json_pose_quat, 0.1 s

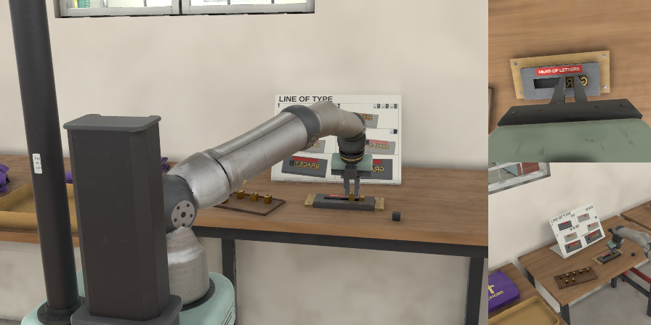R 789 -272 45, 35 0 -94, 0 -100 0, 15. Base. Camera -883 -385 608, 93 24 -27, 24 -97 -3
{"arm": {"position": [0.789, -0.272, 0.045], "rotation": [0.001, -0.984, -0.001, -0.176], "gripper": 0.015}, "base": [0.000, 0.000, 0.000]}

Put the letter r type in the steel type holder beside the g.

{"arm": {"position": [0.789, -0.272, 0.041], "gripper": 0.000}}
